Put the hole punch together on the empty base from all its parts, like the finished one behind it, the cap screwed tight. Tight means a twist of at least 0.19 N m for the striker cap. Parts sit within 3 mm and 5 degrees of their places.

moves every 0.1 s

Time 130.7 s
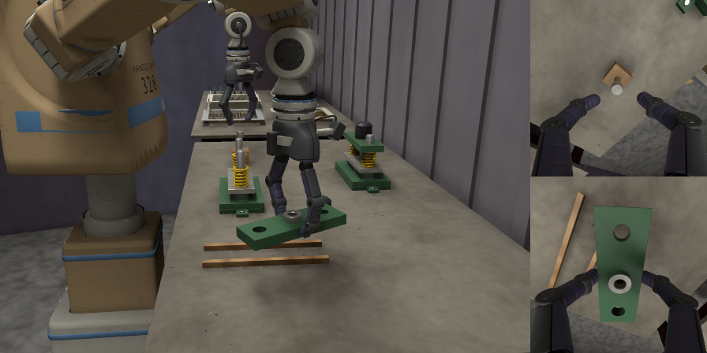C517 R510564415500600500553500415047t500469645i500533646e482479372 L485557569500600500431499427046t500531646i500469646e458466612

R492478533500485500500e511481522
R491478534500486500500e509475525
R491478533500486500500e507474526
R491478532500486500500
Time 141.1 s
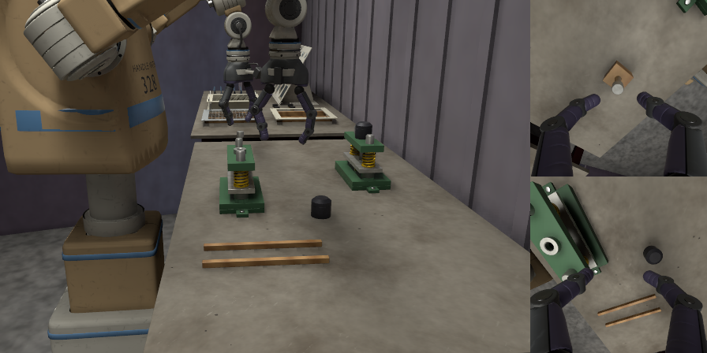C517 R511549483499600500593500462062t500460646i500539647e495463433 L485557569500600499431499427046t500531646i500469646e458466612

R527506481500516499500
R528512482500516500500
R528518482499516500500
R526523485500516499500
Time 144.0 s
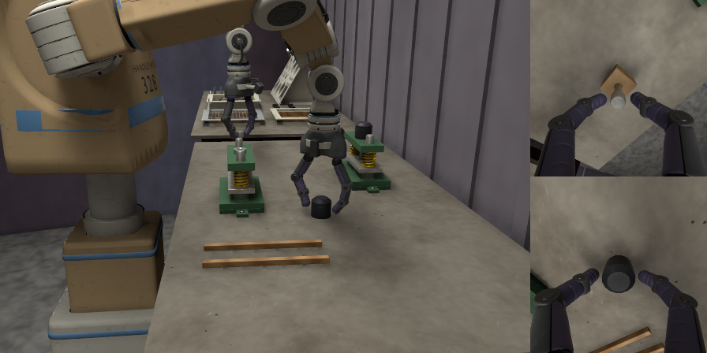C517 R528581474500600500584500446048t500468646i500532647e505485431 L485566569500600499431499427028t500522646i500478647e462472612

Rt500505500i500495500 Lt500495500i500506500
Rt500505500i500495500 Lt500495500i500506500
Rt500505500i500495500 Lt500495500i500506500
Rt500505500i500495500 Lt500495500i500506500
Rt500502500i500495500 Lt500499500i500501500
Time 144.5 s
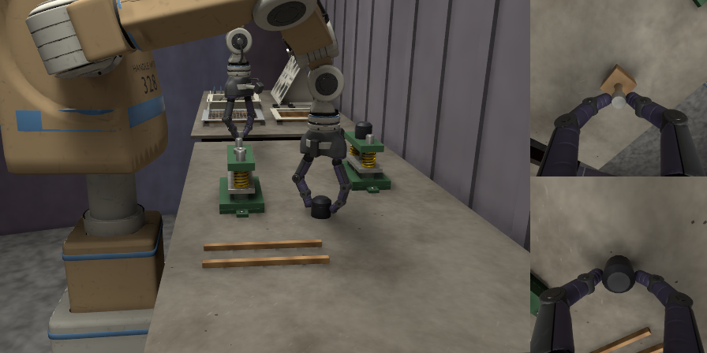C517 R528581474500600500584500446036t500473646i500527647e505485431 L485566569500600499431499427016t500517646i500484647e462472612

Rt500504499i500494499 Lt500492497i500513495
Rt500512496i500482494 Lt500484493i500524488
Rt500520492i500471488 Lt500478489i500532482
Rt500522491i500469486 Li500530483
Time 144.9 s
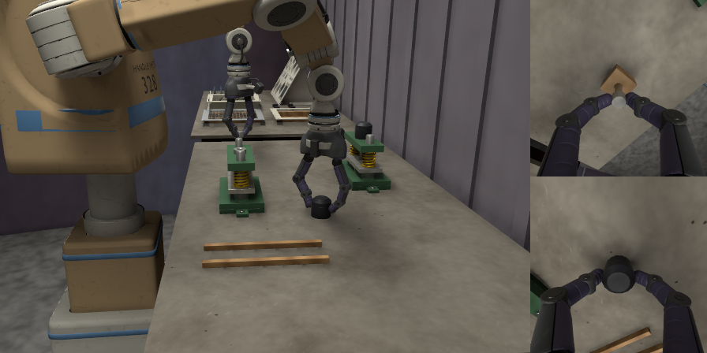C517 R528581474500600500584500446033t500475646i500525646e505485431 L485566569500600499431499427013t500515646i500486646e463472612

Rt500522492i500468487 L499498499i500530484
Lt500479490
hold
Ri500468486
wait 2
R499496499 L499495499
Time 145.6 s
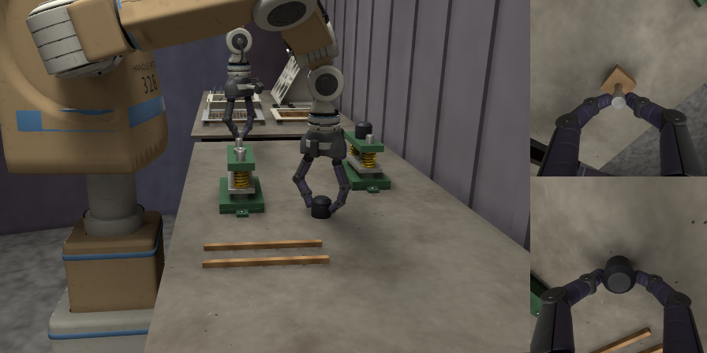C517 R528581474500600500584500446032t500476645i500525646e505485431 L485566569500600499431499427012t500515646i500486646e462472612

R499494499 L499490499
R499490499 L499482498
R498486499 L499475498
R498483499 L499469499
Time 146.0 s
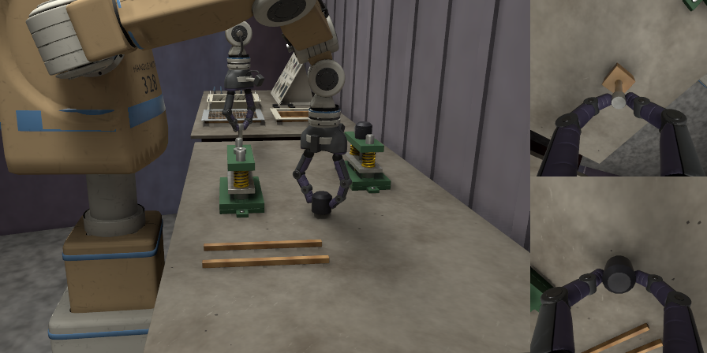C517 R528578474500600500584500446032t500476645i500525646e504483430 L485560569500600499431499427012t500515646i500486646e460469612

R498481498 L499467500e487482498
R499481498499500500500 L499466499
R499480499 L499465498
R499481499 L499466494
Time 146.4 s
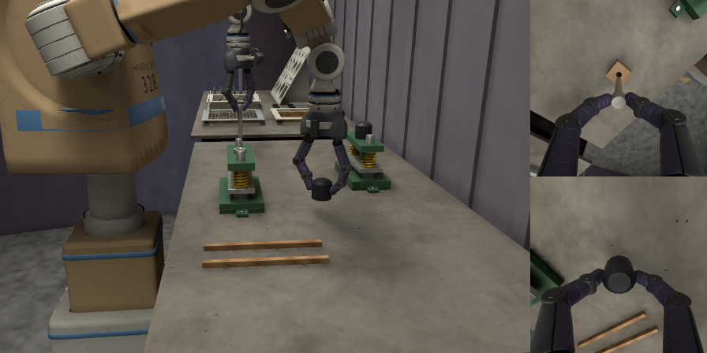C517 R528571474500600499584500446032t500476645i500525646e503478430 L485547570500600499431500427012t500515646i500486646e454461612

R499482497 L500469490500499501500e493480487
R499482494 L500472483500497501500e495476481
R498482493 L500476478500496500500
R497483491500499501500 L499481472500495500500
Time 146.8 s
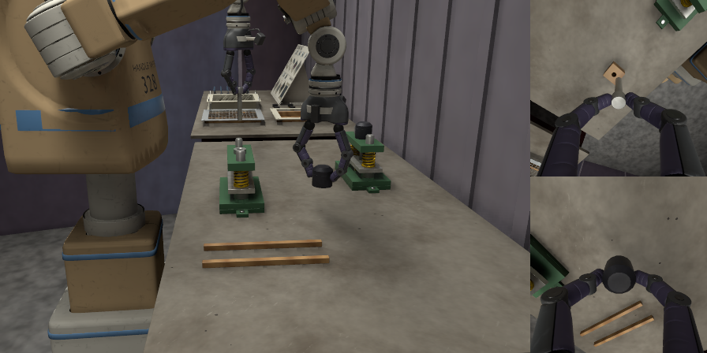C517 R528564472500600499584500446032t500476645i500525646e501474428 L485536564500600499434499425012t500515646i500486646e451453606

R497485490 L500486468500494500500
R496486488500499500500 L500492466500493500500
R496487487 L501495466500494500500
R497489486500499500500 L501496466500494500500
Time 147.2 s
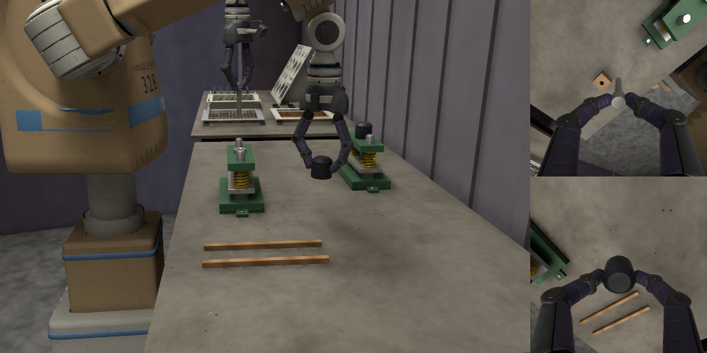C517 R527559468500600499585500447032t500476645i500525646e500470424 L486532551500600500441500420012t500515646i500486646e456449596

R497490485 L501497466500494500500e514494473
R497490485500499500500 L501498467499495500500
R496490486500499500500 L501499467499495500500
R496490487 L501499467499494500500
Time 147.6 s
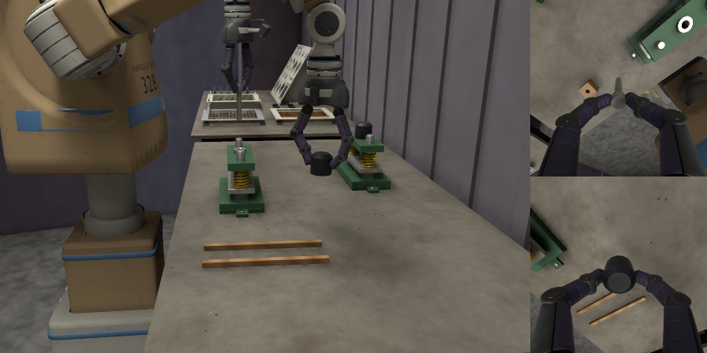C517 R526555462500600500586500448032t500476645i500525646e499467418 L486532537499600500447499415012t500515646i500486646e461447585

R496490486500499500500 L501499467500494499500
R496490485 L501499467500495499500
R496490485499499500500 L500499467499495500500
R495490486499499501500 L500499468499494500500
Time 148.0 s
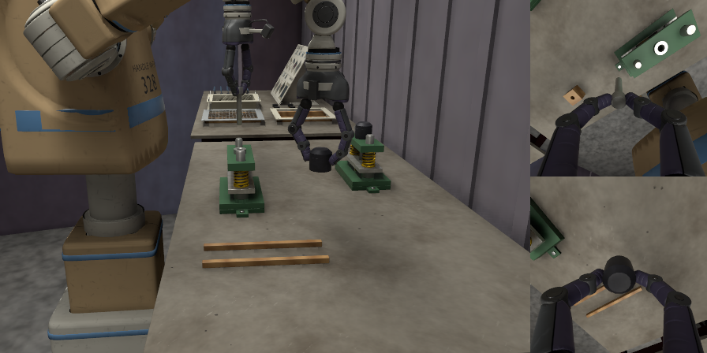C517 R525552456500600499586500449032t500476645i500525646e497465412 L487532523499600500454500411012t500515646i500486646e466447573

R495490487 L501499469499494500500
R496489486500499500500 L501499469500495499500
R496489485 L501499469500495499500
R496489485500499500500 L500499468499494500500
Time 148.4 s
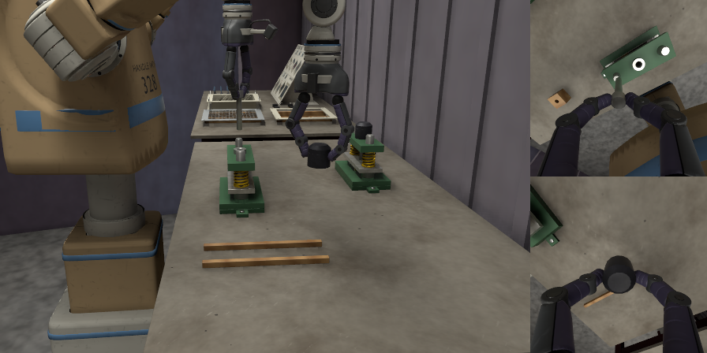C517 R523548450499600499587500451032t500476645i500525646e494463407 L488532510500600500462500408012t500515646i500486646e468448560

R496490487500499500500 L499500470499494500500
R496491489 L499505478
R496492491 L499510486500498499500
R497494494 L499510494
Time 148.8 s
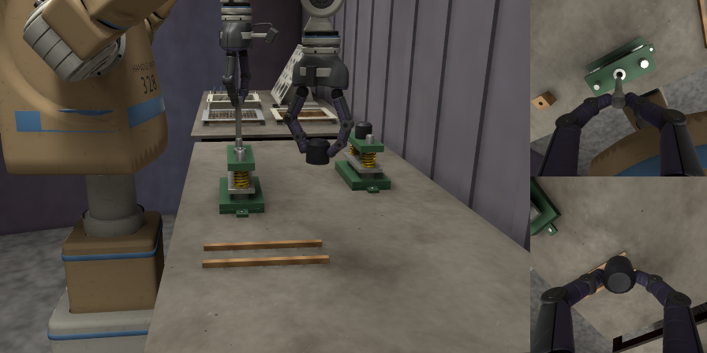C517 R522545445499600499587500451032t500476645i500525646e492461402 L488534500500600500467500406012t500515646i500486646e469450551

R498496497 L499507499499499500500
R498497499500499500500
hold
hold
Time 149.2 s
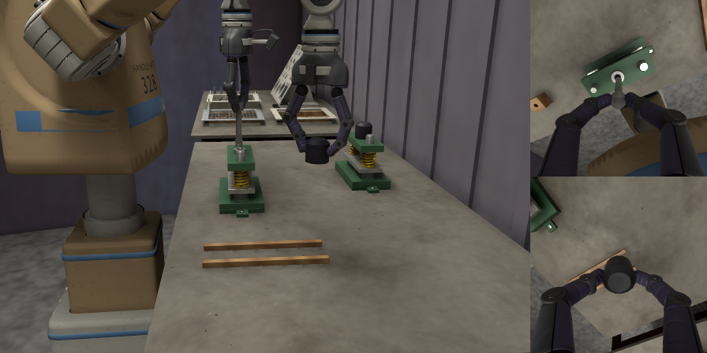C517 R522545444499600500588500452032t500476645i500525646e491461401 L488536499500600499468499405012t500515645i500486646e470451551

hold
hold
R499497502 L499499502
R498497503 L498499503
R498498503 L498499503
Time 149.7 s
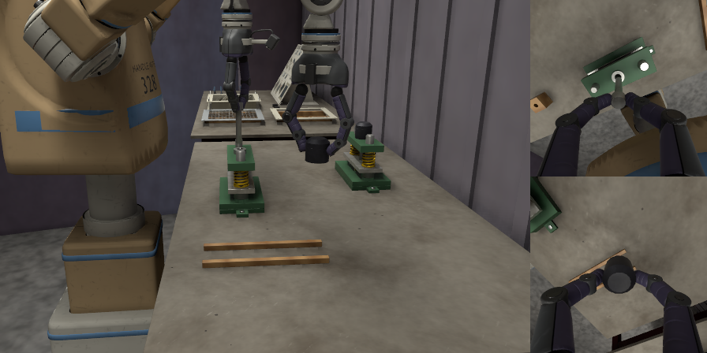C517 R522544444499600499588500452032t500476645i500525646e491461401 L488537500500600499468499405012t500515646i500486646e470451551

L498499502
hold
hold
L499499501
L499500501
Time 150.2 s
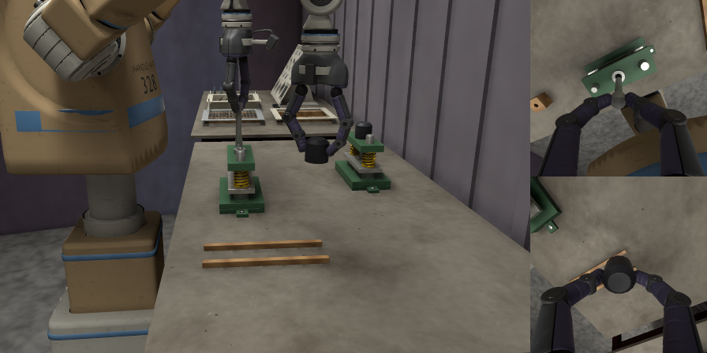C517 R522545444499600500588500452032t500476645i500525646e491461402 L488537500500600499468499405012t500515646i500486646e470451551

L500502501
L500503501
L500502500
hold
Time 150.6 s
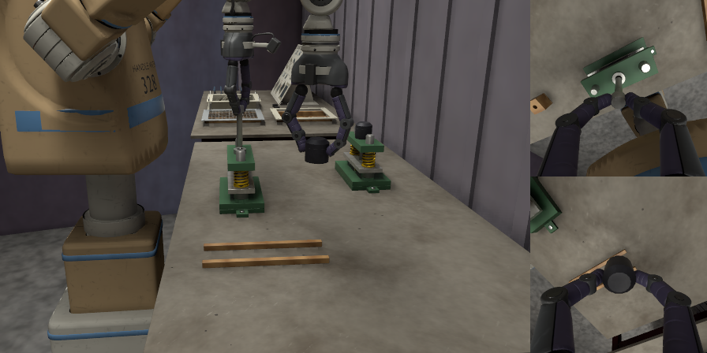C517 R522545444499600500588500452032t500476645i500525646e491461402 L488538500499600499468499405012t500515645i500486646e471452551

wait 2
L499499501
L499500501
L498501501
L498503501
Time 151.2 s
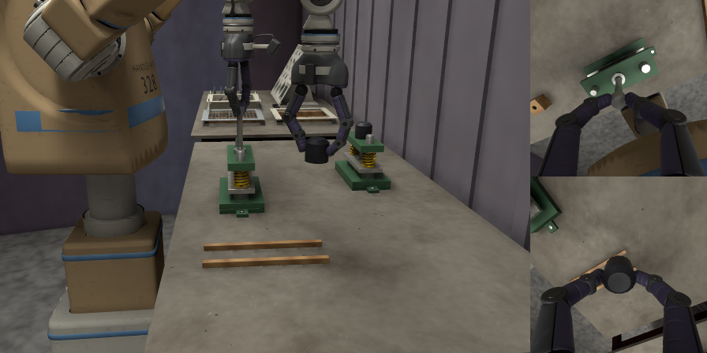C517 R522545444499600500588500452032t500476645i500525646e491461402 L488539500500600499468499405012t500515646i500486646e471452551

L498504501
L499505501
L499505501
L499505501
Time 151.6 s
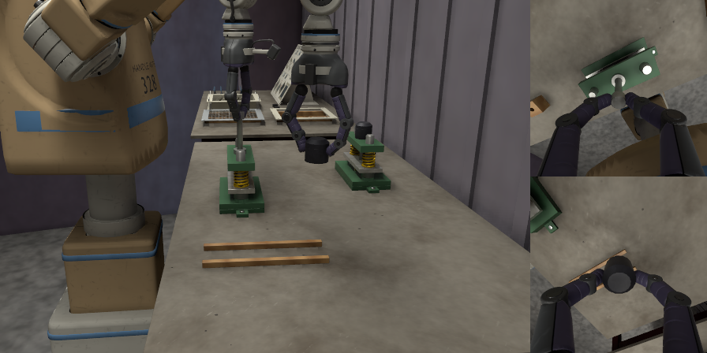C517 R522545444499600500588500452032t500476645i500525646e491461402 L488542499499600499468499405012t500515646i500486646e472454551

L499504502
L498504502
L498505501
L499505501
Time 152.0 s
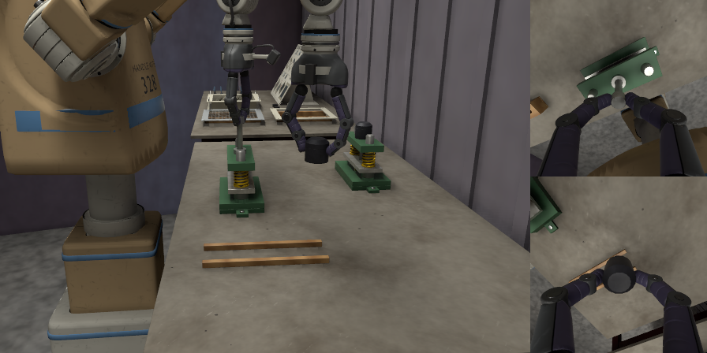C517 R522545444499600500588500452032t500476645i500525646e491461402 L488544500500600499468499405012t500515645i500486646e474455551

L499505501
L498505501
L498504501
L499504501
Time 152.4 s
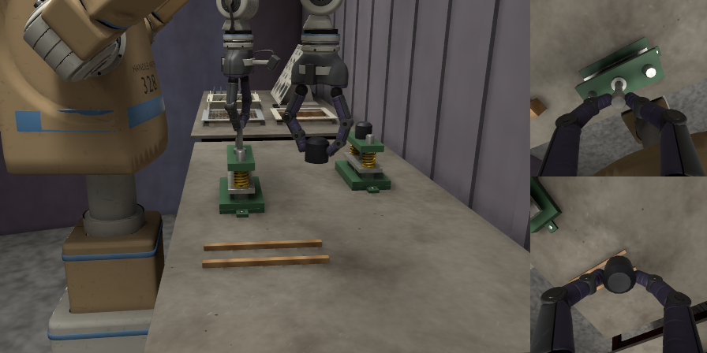C517 R522545444499600500588500452032t500476645i500525646e491461402 L488546500500600499468499405012t500515645i500486646e475456550

L499504501
L498505501
L498505501
L499505501
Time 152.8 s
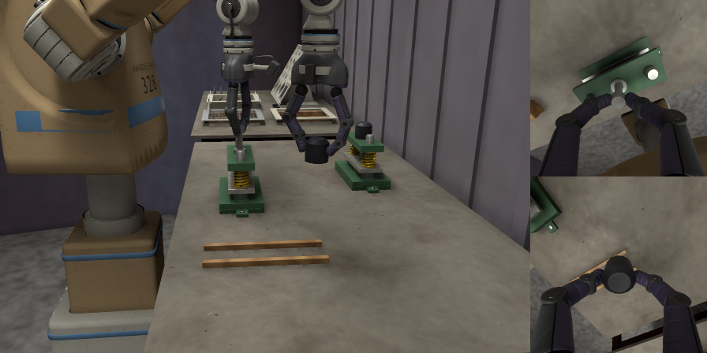C517 R522545444499600500588500452032t500476645i500525646e491461402 L488549500499600499468499405012t500515645i500486646e476458550

L499504501
L499504501
L498504501
L498505501
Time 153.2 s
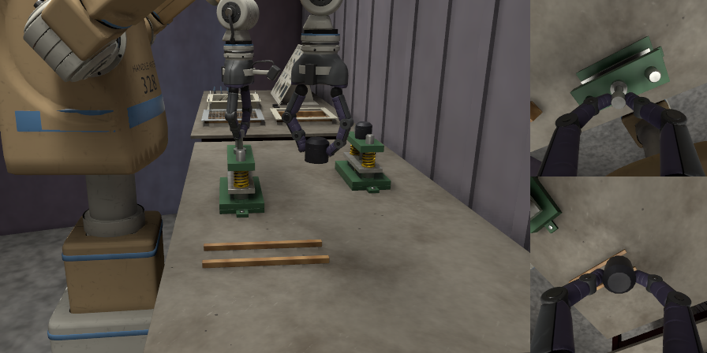C517 R522545444499600500588500452032t500476645i500525646e491461402 L488551500499600499468499405012t500515645i500486646e477459550

L499505501
L499505501
L499504501
L498504501
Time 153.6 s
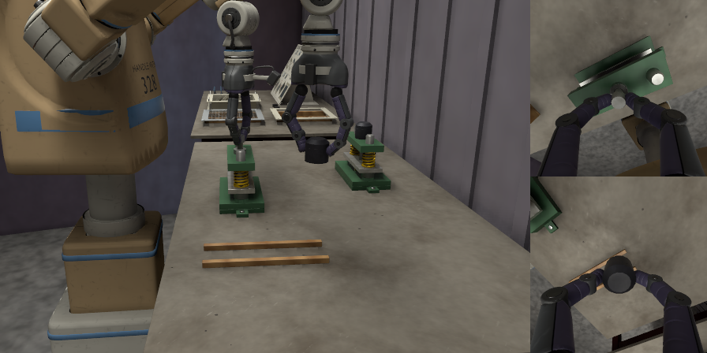C517 R522545444499600500588500452032t500476645i500525646e491461402 L488554500499600499468499405012t500515646i500486646e478460549

L499504501
L499505501
L499505501
L498504501
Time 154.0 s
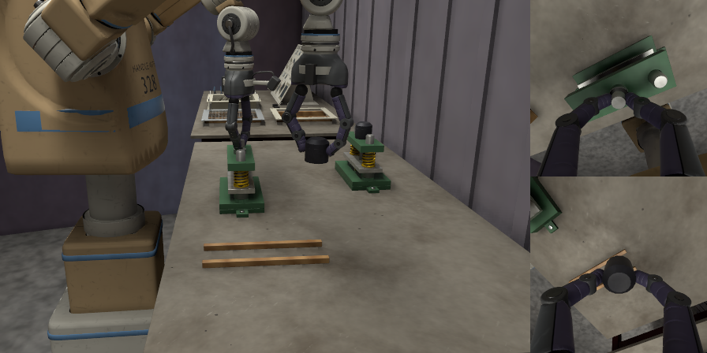C517 R522545444499600500588500452030t500477645i500524646e491461402 L488557500499600499468499405010t500514645i500487646e478462549

L499503501
L499502501
L499498501
hold
L499499501
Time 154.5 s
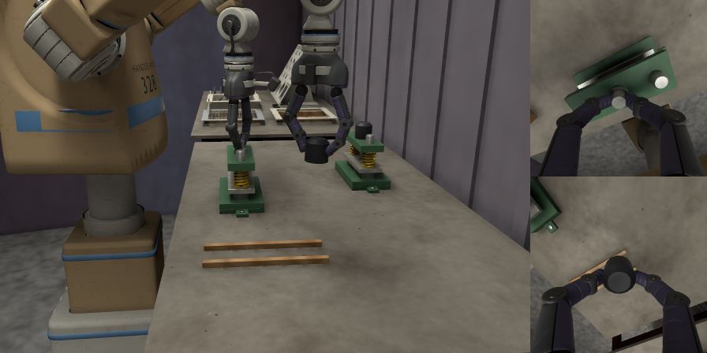C517 R522545444499600500588501452027t500478645i500522646e491461402 L488557500499600499468499405008t500513645i500489645e479462549

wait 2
Lt500484492i500523488
Lt500493497i500510496
Lt500501500i500499500
Lt500503500i500497500
Lt500504500i500495500
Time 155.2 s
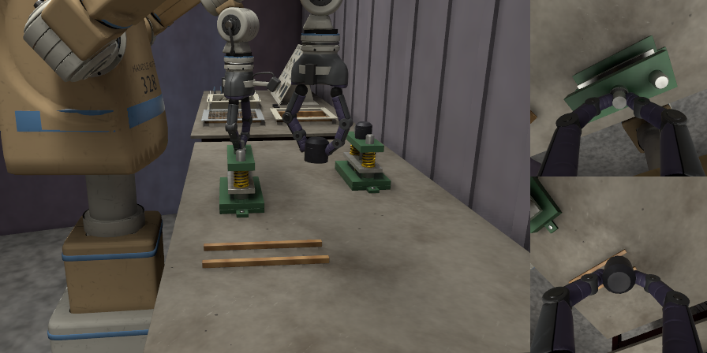C517 R522545444499600500588500452026t500478645i500521645e491461402 L488557500500600499468499405011t500515645i500488645e479462549

Lt500508500i500490501
Lt500509500i500489501
Lt500505501i500493501
hold
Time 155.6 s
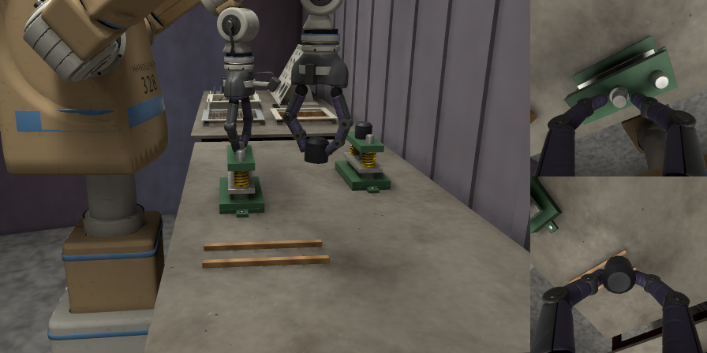C517 R522545444499600500588500452026t500478645i500521645e491461402 L488557500500600499468499405030t500524646i500477646e479462549

hold
R497498503 L499494501500499500500
R495497505500499500500t500520492i500471488e499496505 L499488501500498500500
R492496509500498500500e497492508 L499478502500495500500
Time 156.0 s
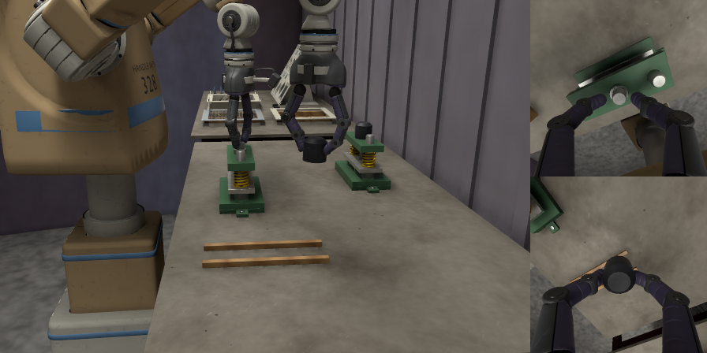C517 R521544445499600500588500453026t500478645i500522646e491460402 L488554500499600499470499405030t500523646i500477646e478461549

R490496513500497500500 L498471504500492500500
R488496515500496500500 L498475509500489500500
R487495515500496500500 L499484514500485500500
R487495516500496500500 L499491518500483500500
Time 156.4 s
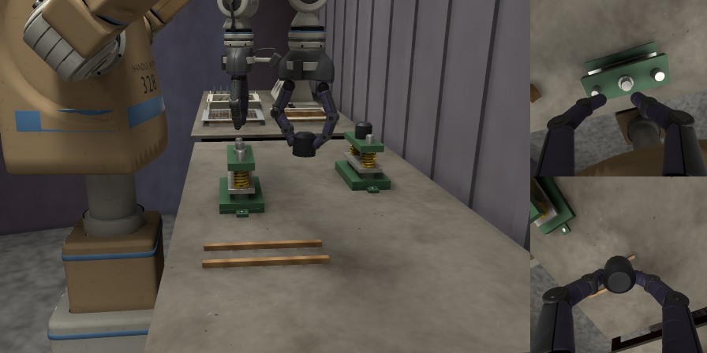C517 R517543451499600499591500458026t500479645i500522646e490458405 L488545504500600499488499401030t500523646i500477646e476457554

R487495517500496500500 L500496520500483500500
R487496517500496500500 L500498521501482500500
R487496518500496500500 L499498521501482500500
R488497517500496500500 L499498520500483500500
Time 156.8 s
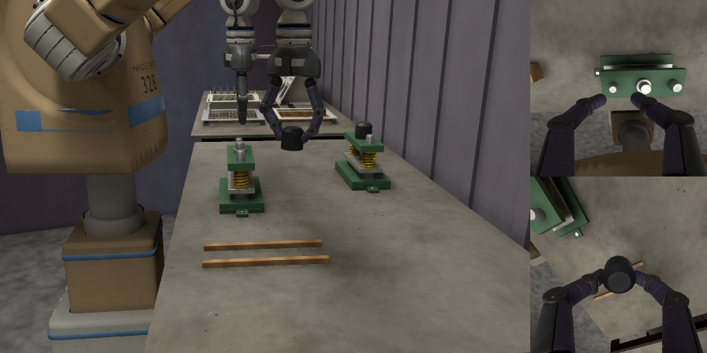C517 R512542458499600499593500463026t500479645i500522646e491457410 L489544512500600499513499401030t500523646i500477646e476457562

R488497517501495500500 L500498520500483500500
R489498517501495500500 L501498519500482500500
R489498517500495500500 L501498520500482500500
R488499517500495500500 L500497520501483500500
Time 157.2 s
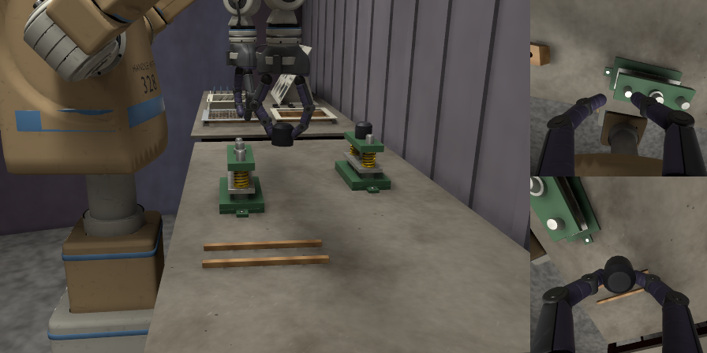C517 R508542465500600499595500470026t500479645i500522646e491456415 L489544520500600499537499407030t500523646i500477646e476458570

R488499518500495500500 L499497520501482500500
R488499517500495500500 L499497519500482500500
R488498517500495500500 L499498519500483500500
R488498517500495500500 L499498520500483500500e495500516
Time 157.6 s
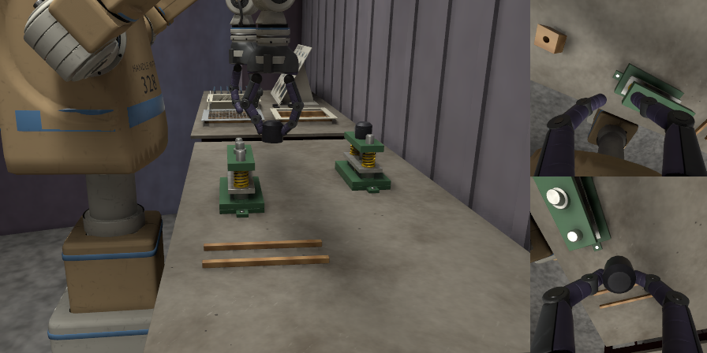C517 R504543472500600499597500477026t500479645i500522646e491456421 L489544528501600499560499420030t500523646i500477646e475458577

R489499517500495500500 L499498520501482500500e492496515
R489499516501495501500 L499498517500482500500e491494512
R488499516501496500500 L499499515500482500500
R488499516500496500500 L499500514500483500500
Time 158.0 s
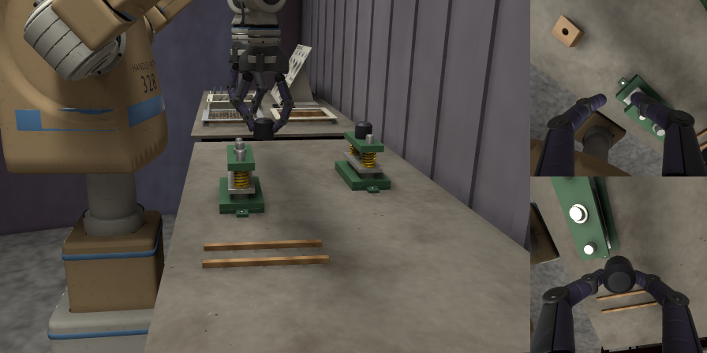C517 R499543479500600500599500483026t500479645i500522646e491456426 L490543535501600499578499438030t500523646i500477646e472456584

R488499517500495500500 L500500514501483500500
R488499517500495500500 L500500514501483500500
R487499516500495500500 L499499513500482500500
R487499516500495500500e494498517 L499500512500482500500
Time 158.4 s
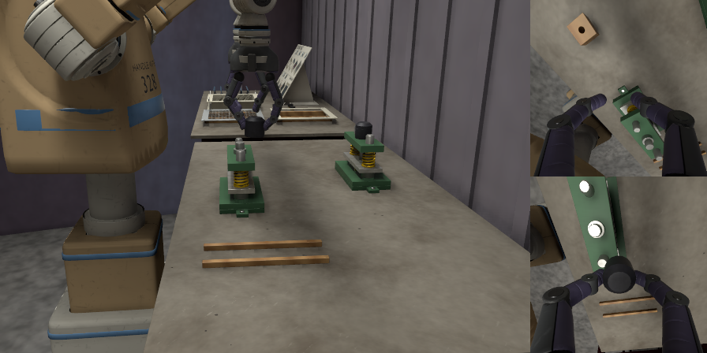C517 R495543486499600499600501490026t500479645i500522646e490455434 L490544541501600499591499459030t500523646i500477646e471458589

R488498517501495500500 L499500512500482500500
R490498516501495500500 L499500512500482500500
R490498516501495500500 L499500512500482500500e495500508
R490500516500495500500 L500501512501483500500e493497506
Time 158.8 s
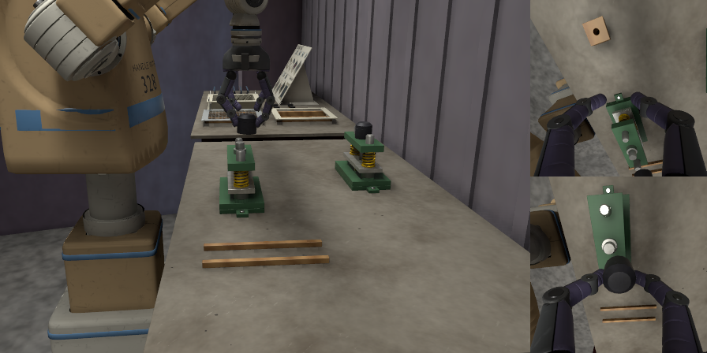C517 R491543494499600499600501497026t500479645i500522646e488455440 L490545546501600499599499484030t500523646i500477646e469459593

R490502515500496500500 L500501511501483500500e492495505
R490503513500497500500 L500501510500484500500
R491503510501498500500 L499499508500487500500
R493502506501498500500 L499499505500491500500
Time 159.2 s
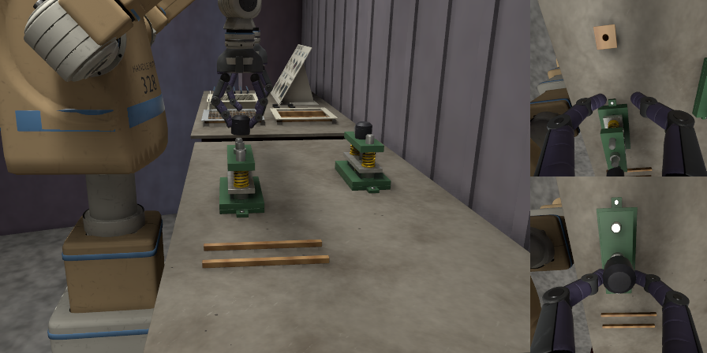C517 R488545499499600499600501502026t500479645i500522646e486456446 L490545550501600500600499504030t500523646i500477646e466458596

R496501503 L499499502501495500500
L499499500501498500500
hold
R499498499
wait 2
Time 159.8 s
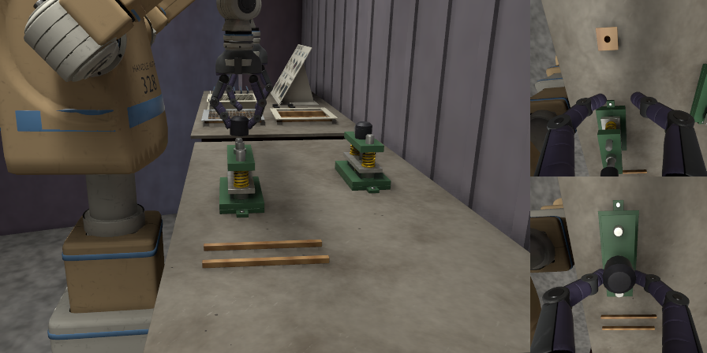C517 R487546500499600500600501502026t500479645i500522646e486457447 L490545551501600500600499508030t500523646i500477646e466458596

hold
R499498498 L499498498
R499498497 L499498496
hold
hold
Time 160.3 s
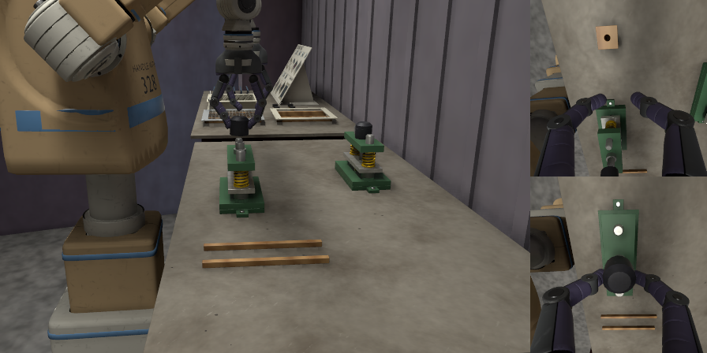C517 R487546500499600500600501502026t500479645i500522646e486457447 L490545550501600500600499507030t500523646i500477646e466458596

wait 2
R499499498500499499500
R499499497500498499500 L499499499
R499500497500496499500
R498501497501495499500
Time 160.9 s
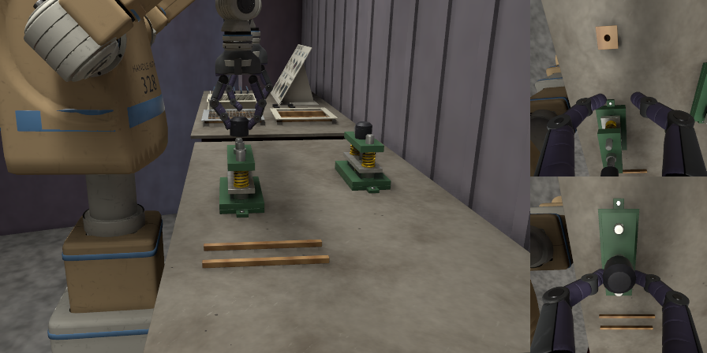C517 R487546499500600500600500505026t500479645i500522646e486456447 L490545550501600500600499507030t500523646i500477646e466458596

R498502496501493499500
R498502496501492499500
R499502496501492499500
R499502497501492499500
